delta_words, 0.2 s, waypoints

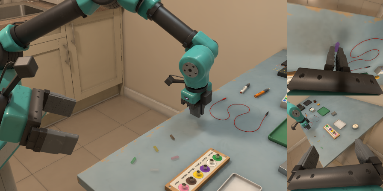R -135 291 429, 87 43 24, 23 9 -97, 94. L 177 509 826, 12 98 17, 72 -21 66, 8. Camera 559, 0 48 88, 100 0 0

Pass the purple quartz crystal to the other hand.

R right 0 L left 4 up 8 near 8 tipaway 7 cw 10 tipright 5 close 2
